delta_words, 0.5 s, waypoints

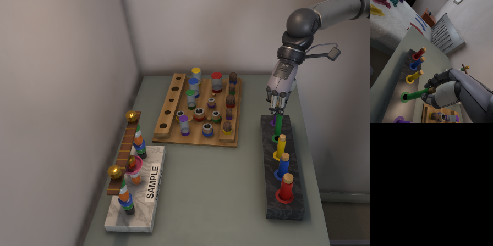R 183 537 598, 0 100 0, -60 0 -80, 9, tips 12 28 104, 20 50 104, 5 50 105, -8 36 47. Base. Camera 687, -7 68 73, 99 10 0

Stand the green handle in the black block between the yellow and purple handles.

R right 3 down 6 near 3 ccw 1 close 9t499507498i500498499m500496498r500500501
